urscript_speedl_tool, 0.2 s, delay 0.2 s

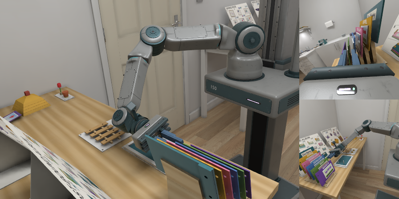R 37 393 561, 69 -1 -73, -71 24 -67, 15. Base. Camera 515, -4 41 91, 100 9 0

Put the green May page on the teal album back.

speedl(in_tool([-0.007, -0.004, 0.046, 0.00, 0.00, 0.00]), a=5)
rq_move(221)
set_base([0.000, 0.000, 0.00])
